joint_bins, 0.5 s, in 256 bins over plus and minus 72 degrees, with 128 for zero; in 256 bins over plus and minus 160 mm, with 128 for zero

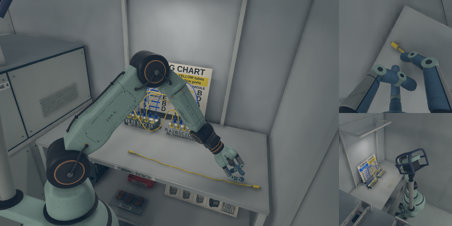R joints 47 36 107 -102 29 -39, 294 -551 52, -3 -77 -64, 3 64 -77, 28, tips 0 28 103, 17 10 146, -16 9 147. Torso joints 252. Base. Camera -447 -423 712, 84 22 -49, 28 -96 4

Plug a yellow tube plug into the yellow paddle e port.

137 132 126 95 119 145 50 128 128 128 128 128 128 128 128 128 128 128 128 128
